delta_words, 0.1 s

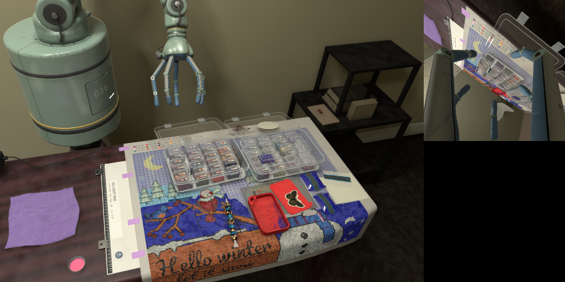R -70 657 906, 9 77 -64, 99 -12 -1, 131, tips 0 -73 192, 67 -22 191, 41 57 191, -42 57 191, -67 -22 191. Camera 1544, 3 67 74, 100 -4 0

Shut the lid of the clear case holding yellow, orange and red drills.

R left 11 down 31 away 28 tipnear 3 cw 6 tipright 7 close 8t500504500i495502500m498497500r502497500l505502500
